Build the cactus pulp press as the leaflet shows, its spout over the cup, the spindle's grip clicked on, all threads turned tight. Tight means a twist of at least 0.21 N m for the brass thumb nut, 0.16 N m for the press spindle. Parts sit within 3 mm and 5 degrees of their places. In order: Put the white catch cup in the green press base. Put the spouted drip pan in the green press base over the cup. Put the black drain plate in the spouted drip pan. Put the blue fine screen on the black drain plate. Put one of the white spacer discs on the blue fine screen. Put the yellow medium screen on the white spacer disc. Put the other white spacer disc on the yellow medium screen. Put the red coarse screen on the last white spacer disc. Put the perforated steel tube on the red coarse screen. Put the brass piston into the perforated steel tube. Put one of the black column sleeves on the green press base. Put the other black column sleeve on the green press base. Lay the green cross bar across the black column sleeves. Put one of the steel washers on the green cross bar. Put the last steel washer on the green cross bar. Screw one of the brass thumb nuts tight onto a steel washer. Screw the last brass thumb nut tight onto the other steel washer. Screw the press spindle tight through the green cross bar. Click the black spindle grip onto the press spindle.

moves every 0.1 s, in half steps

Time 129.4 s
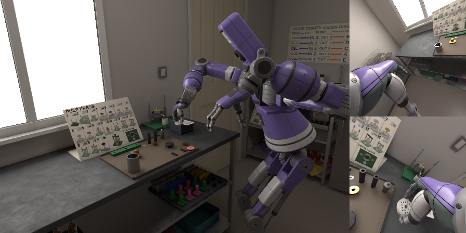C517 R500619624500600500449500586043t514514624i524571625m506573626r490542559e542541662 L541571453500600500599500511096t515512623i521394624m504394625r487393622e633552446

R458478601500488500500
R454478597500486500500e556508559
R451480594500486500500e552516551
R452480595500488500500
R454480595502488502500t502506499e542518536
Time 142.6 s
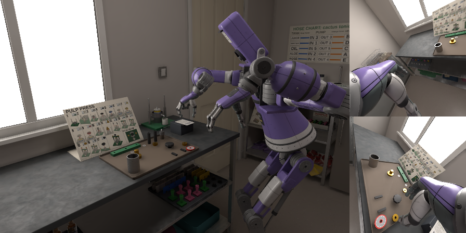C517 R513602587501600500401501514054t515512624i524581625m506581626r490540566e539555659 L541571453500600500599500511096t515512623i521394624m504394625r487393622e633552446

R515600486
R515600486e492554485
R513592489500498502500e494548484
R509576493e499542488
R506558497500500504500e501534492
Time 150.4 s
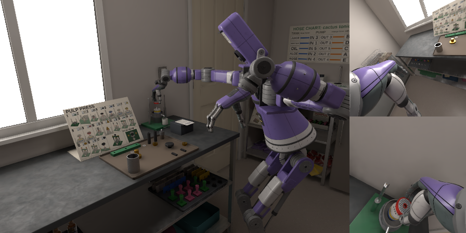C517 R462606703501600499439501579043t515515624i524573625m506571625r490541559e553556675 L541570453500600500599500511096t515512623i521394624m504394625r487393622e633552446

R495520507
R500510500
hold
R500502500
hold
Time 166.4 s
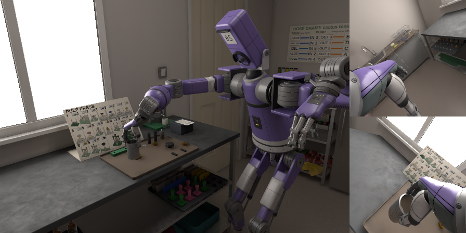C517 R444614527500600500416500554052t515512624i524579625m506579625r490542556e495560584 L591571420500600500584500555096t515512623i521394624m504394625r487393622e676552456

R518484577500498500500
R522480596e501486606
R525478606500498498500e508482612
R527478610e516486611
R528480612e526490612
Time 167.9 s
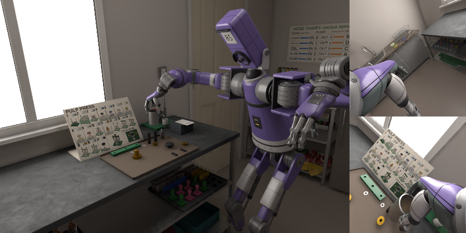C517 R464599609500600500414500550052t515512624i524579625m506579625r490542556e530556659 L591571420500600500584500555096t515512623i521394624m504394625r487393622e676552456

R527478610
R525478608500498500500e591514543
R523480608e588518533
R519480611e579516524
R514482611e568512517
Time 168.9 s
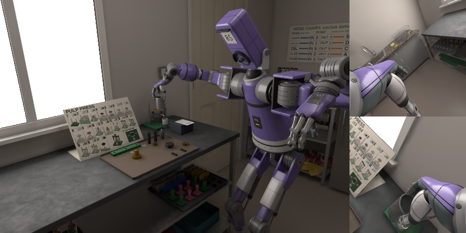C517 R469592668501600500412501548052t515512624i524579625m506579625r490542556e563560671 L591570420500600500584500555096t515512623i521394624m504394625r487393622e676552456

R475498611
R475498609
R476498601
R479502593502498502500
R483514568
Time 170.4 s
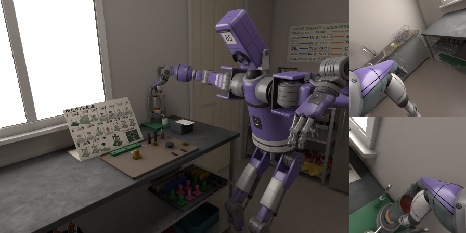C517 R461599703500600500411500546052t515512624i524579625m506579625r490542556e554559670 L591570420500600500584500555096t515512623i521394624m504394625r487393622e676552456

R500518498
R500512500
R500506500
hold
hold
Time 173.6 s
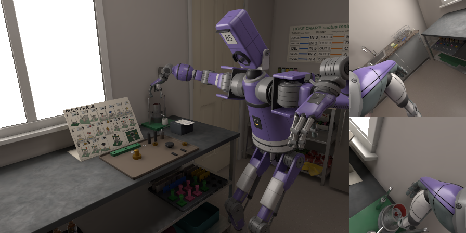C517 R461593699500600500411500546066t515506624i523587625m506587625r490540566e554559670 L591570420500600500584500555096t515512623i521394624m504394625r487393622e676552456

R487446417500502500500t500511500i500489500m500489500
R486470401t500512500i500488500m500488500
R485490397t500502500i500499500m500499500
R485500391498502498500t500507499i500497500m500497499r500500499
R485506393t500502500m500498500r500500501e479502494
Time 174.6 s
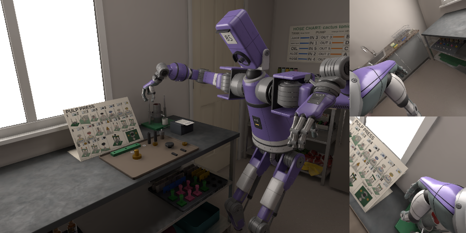C517 R454591646500600500413500549037t515522624i523573625m506573625r490540565e543557666 L591570420500600500584500555096t515512623i521394624m504394625r487393622e676552456

R486538399r500500501
R486538401500502500500t500499500
R486538401
R488540399
R488540401500502500500
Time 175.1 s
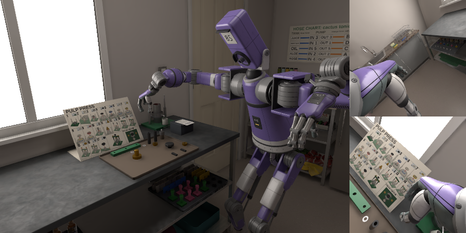C517 R450601619500600500414500551040t515519624i523574625m506574625r490540566e528556658 L591570420500600500584500555096t515512623i521394624m504394625r487393622e676552456

R486540399e434500448
R486540399
R485538397498502500500
R488542401
R486540399500502500500
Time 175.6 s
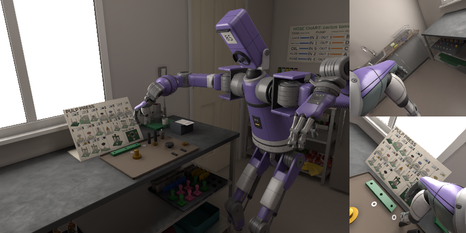C517 R447611595500600500415500552040t515519624i523574625m506574625r490540566e511558642 L591571420500600500584500555096t515512623i521394624m504394625r487393622e676552456

R486540399
R488538401500502500500e453512418
R489534411
R490528425
R492524441
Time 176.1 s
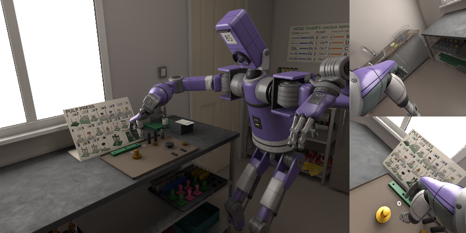C517 R443621568500600500416500554040t515519624i523574625m506574625r490540566e500562621 L591571420500600500584500555096t515512623i521394624m504394625r487393622e676552456

R493516456
R497510470
R498506484
hold
hold
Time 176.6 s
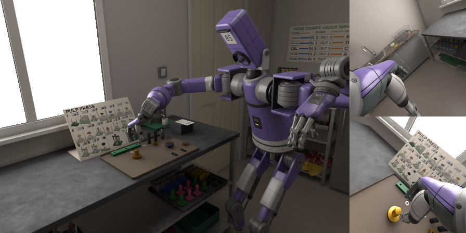C517 R442624561500600500416500554040t515519624i523574625m506574625r490540566e498564614 L591571420500600500584500555096t515512623i521394624m504394625r487393622e676552456

hold
R500500500500502500500
hold
R500500500500500500500
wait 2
R500516500
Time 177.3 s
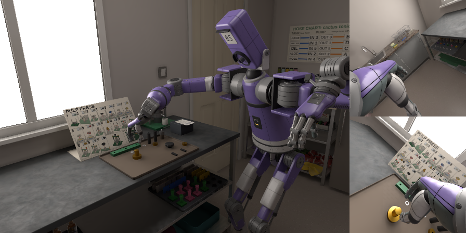C517 R442624561500600500416500554040t515519624i523574625m506574625r490540566e498564614 L591570420500600500584500555096t515512623i521394624m504394625r487393622e676552456

R500534500
R500546502
R500548502e502516496
R500544500e502512496
R500534500
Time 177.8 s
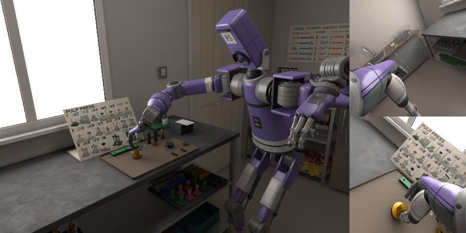C517 R442636561500600500416500554040t515519624i523574625m506574625r490540566e498568613 L591571420500600500584500555096t515512623i521394624m504394625r487393622e676552456

R502524500
R500516500
R500508500
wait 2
R500500500
Rt500503500i500497500m500497500
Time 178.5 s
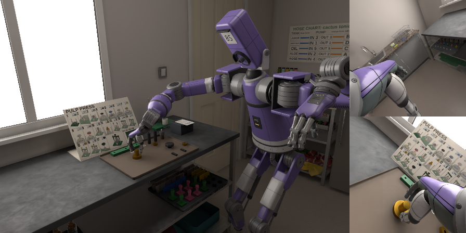C517 R442638561500600500416500554040t515519624i523574625m506574625r490540566e498570612 L591571420500600500584500555096t515512623i521394624m504394625r487393622e676552456

Rt500505500i500495500m500495500
Rm500495500
Rt500504500i500495500m500495500
Rt500504500i500495500m500495500
Rt500504500i500495500m500495500
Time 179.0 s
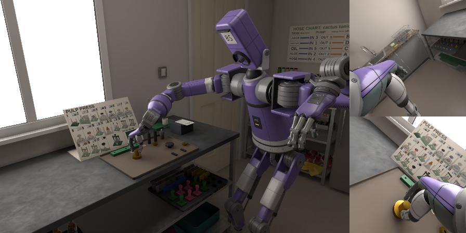C517 R442638561500600500416500554026t515525624i523566625m506566625r490540566e498570612 L591571420500600500584500555096t515512623i521394624m504394625r487393622e676552456

Rt500504500i500495500m500495500
Rt500504500i500495500m500495500
Rt500504500i500495500m500495500
Rt499500500i500499500m500499500
Rt500508498i499496498m500496498r500500499
Rt501516495i499492497m500493496r500500497
Rt502522493i498489496m499490495
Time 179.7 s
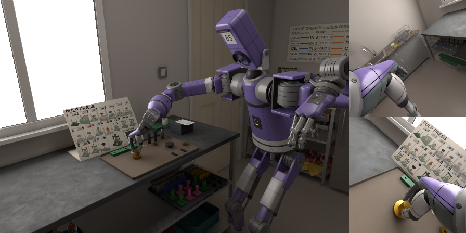C517 R442638561500600500416500554017t515529624i524562625m506561625r490540565e498570612 L591571420500600500584500555096t515512623i521394624m504394625r487393622e676552456

Rt502520493r500500497
Rt502521493i498489497m499490496r500500497
Rt502520493
Rr500500497
R500496500
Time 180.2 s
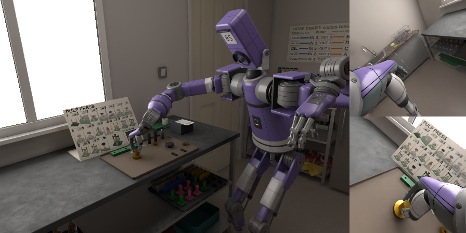C517 R442639561500600500416500554016t515530624i524562626m506561625r490540561e498570612 L591571420500600500584500555096t515512623i521394624m504394625r487393622e676552456

R500482500i498489496r500501497
R500466500
R500452500
R500444500r500501498
R500442500
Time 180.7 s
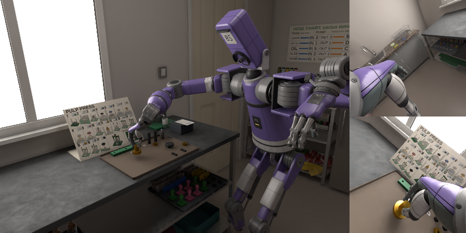C517 R442630561500600500416500554016t515531624i523562626m506561625r490541558e498566614 L591570420500600500584500555096t515512623i521394624m504394625r487393622e676552456

R500448500e499474506
R500460500r500501499e498478502
R500474500e500486502
R500488500
R500496500
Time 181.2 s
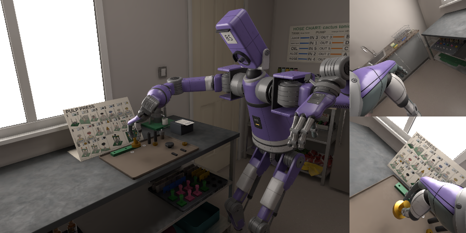C517 R442621561500600500416500554016t515531624i523562626m506561625r490543556e498562615 L591570420500600500584500555096t515512623i521394624m504394625r487393622e676552456

hold
hold
hold
R507496509
R514492523
R525488546
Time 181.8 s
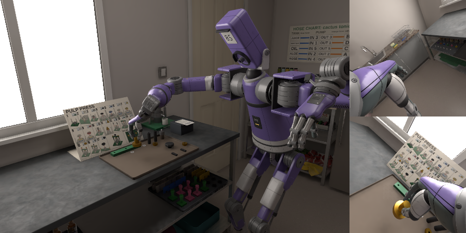C517 R444621563500600500416500554016t515531624i523562626m506561625r490543556e499562617 L591571420500600500584500555096t515512623i521394624m504394625r487393622e676552456

R534484561500502500500
R544480576
R549478585500502500500
R552478593
R552478595
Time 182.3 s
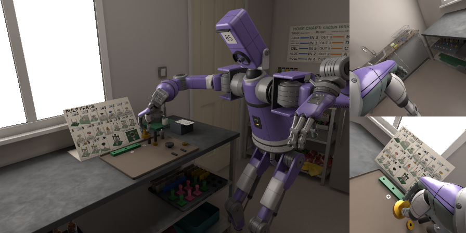C517 R455616583499600500417500555016t515531624i523562626m506561625r490543556e509560638 L591571420500600500584500555096t515512623i521394624m504394625r487393622e676552456

R546476596500502498500
R538476599t501520493
R528476600500502498500
R520476600
R511476605502502500500
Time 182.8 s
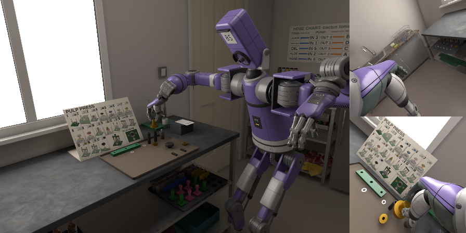C517 R464610610500600499417500556016t515531624i523562626m506561625r490543556e529557658 L591571420500600500584500555096t515512623i521394624m504394625r487393622e676552456

R503476604502504500500e571496543
R499476605e568502539
R497476603500502500500e563504530
R495474603
R497476607500502500500
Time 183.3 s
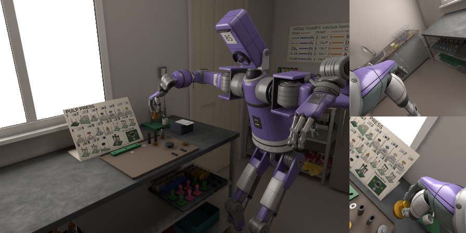C517 R464604637500600500418500558016t515531624i523562625m506561625r490543556e546557667 L591570420500600500584500555096t515512623i521394624m504394625r487393622e676552456

R497476607
R497476605500502502500
R497476605e533506509
R497474605502502500500
R495474605502504500500
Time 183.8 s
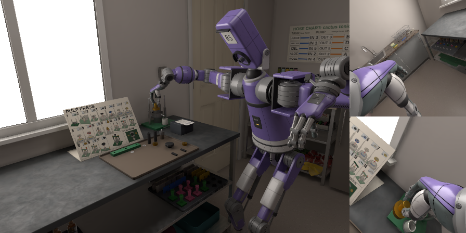C517 R463598666500600500419500559016t515531624i523562625m506561625r490543556e556557670 L591570420500600500584500555096t515512623i521394624m504394625r487393622e676552456

R497476603
R497476603
R497476603500502500500i498488495e496502498
R496478593e485508495
R497486583e481500496
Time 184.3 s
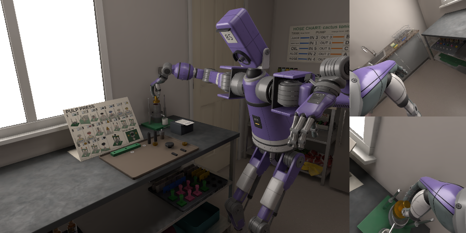C517 R462592693500600499420501561016t515531624i523562625m506561625r490543556e555557670 L591570420500600500584500555096t515512623i521394624m504394625r487393622e676552456

R499502564502502502500e486498497
R498516542e496502498
R500524522
R499516506
R500508500
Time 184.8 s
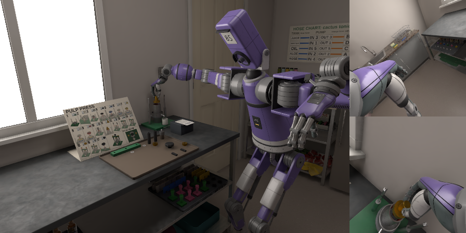C517 R462596703500600500421500561016t515531624i523562625m506561625r490543556e554558670 L591570420500600500584500555096t515512623i521394624m504394625r487393622e676552456

hold
hold
hold
hold
R500504498
R500512498
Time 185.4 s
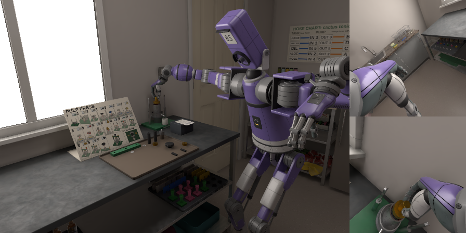C517 R462598703500600500421500561016t515531624i523562625m506561625r490543556e554558670 L591571420500600500584500555096t515512623i521394624m504394625r487393622e676552456

R500514498
R502512498
R502508498
R500504500
R500502500
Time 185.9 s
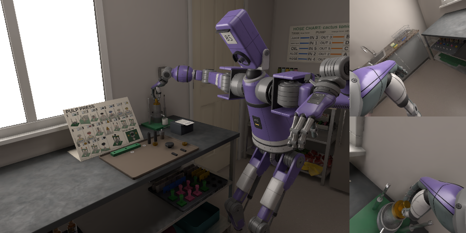C517 R462601703500600500421500561016t515531624i523562625m506561625r490543556e554558670 L591570420500600500584500555096t515512623i521394624m504394625r487393622e676552456

hold
hold
hold
R500508500
R502518500
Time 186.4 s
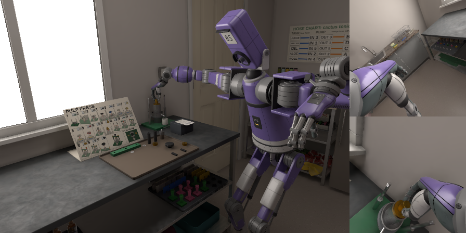C517 R462602703500600500421500561016t515531624i523562625m506561625r490543556e554558670 L591571420500600500584500555096t515512623i521394624m504394625r487393622e676552456

R502520502
R500516500
R500514500
R500510500
hold
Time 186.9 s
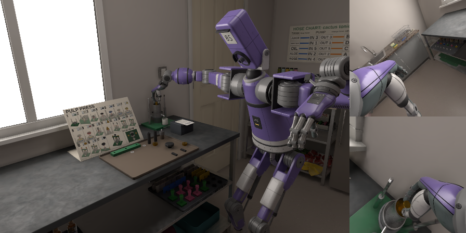C517 R462607703500600500421500561016t515531624i523561625m506561625r490543556e555558670 L591570420500600500584500555096t515512623i521394624m504394625r487393622e676552456

R500500500
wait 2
R502500500t502515495i499491497m500493497
Rt500505499i500497499m500498499
Rt500499500i500501500m500501500
R500500500500500498500t500499500i499502500m500501500
Rt500498500i499502500m500502500
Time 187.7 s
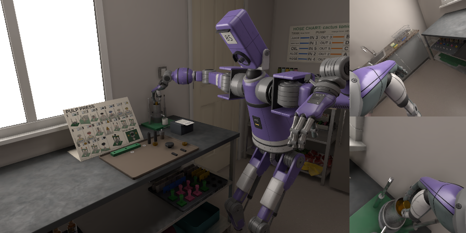C517 R462607703500600500421500561020t515528624i524564625m506562625r490543556e555558670 L591571420500600500584500555096t515512623i521394624m504394625r487393622e676552456

Rt500498500i500502500m500502500
Rt500495500i500505500m500507500r500499502
Rt500496500r500499505
Rt500498500r500499505
Rm501502500r500499505
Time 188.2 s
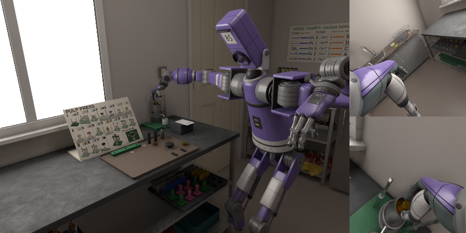C517 R462607703500600500421500561030t515524624i523569625m506569625r490542560e554558670 L591571420500600500584500555096t515512623i521394624m504394625r487393622e676552456

R500496500m501500500r500499505
R500478500r500499505
R504460496
R512458477
R523468453500498500500t500498500i500502500m500502500
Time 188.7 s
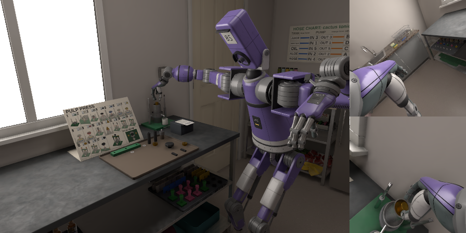C517 R464599699500600500421500561029t515525624i523569625m507569625r490540566e556557670 L591571420500600500584500555096t515512623i521394624m504394625r487393622e676552456

R535482432e547504509
R542494417e549508507
R540502403498498500500e545504505
R536510398498496498500e532502503
R521514395e516500502
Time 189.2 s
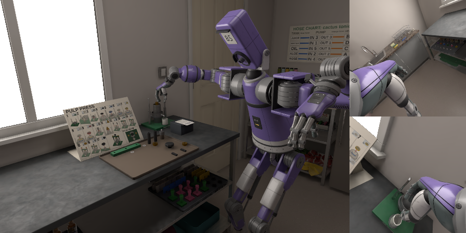C517 R473599676500600501419499559033t515523624i523571625m507571625r490540566e568558672 L591571420500600500584500555096t515512623i521394624m504394625r487393622e676552456

R505524395498498498500e488500499
R487528397498496500500e470496497
R478538400e449500493
R470536403
R466536403500498498500
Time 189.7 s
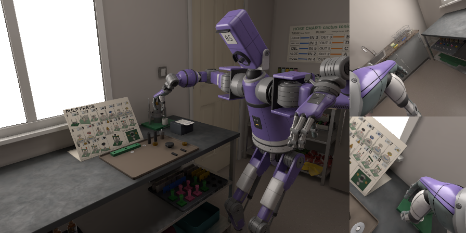C517 R469607649500600500418500558033t515523624i523571625m507571625r490540566e559558671 L591570420500600500584500555096t515512623i521394624m504394625r487393622e676552456

R466538401500496498500
R466538405500496500500
R466538405
R468536407500496500500
R469534411
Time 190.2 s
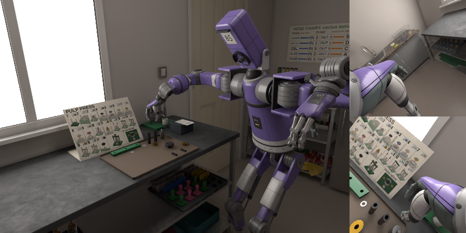C517 R460617624500600500417500555033t515523624i523571625m507571625r490540566e537558663 L591570420500600500584500555096t515512623i521394624m504394625r487393622e676552456

R471532417
R477526434498498500500
R483520450
R488512465
R494506479
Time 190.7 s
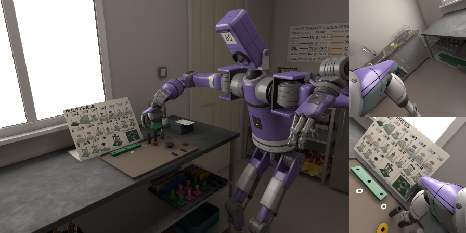C517 R455623609500600500416501554033t515523624i523571625m507571625r490540566e523559654 L591571420500600500584500555096t515512623i521394624m504394625r487393622e676552456

R497502490
hold
hold
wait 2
R500518500
R500536500
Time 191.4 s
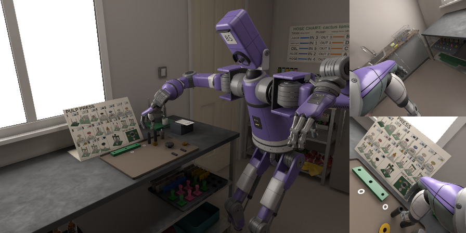C517 R455624609500600499416500554033t515523624i523571625m507571625r490540566e522560653 L591571420500600500584500555096t515512623i521394624m504394625r487393622e676552456

R500550502
R498554502e489502491
R500548500e489502489
R500536498
R502528500502500500500
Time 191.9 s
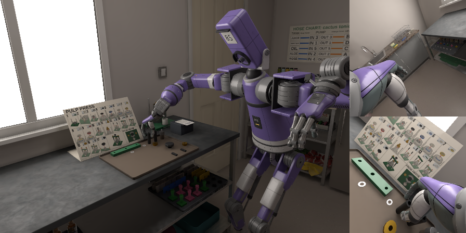C517 R455637609500600500416501554033t515523624i523571625m507571625r490540566e520561651 L591570420500600500584500555096t515512623i521394624m504394625r487393622e676552456

R500516500
R500508502
hold
hold
hold
Rt500505500i500496500m500495500
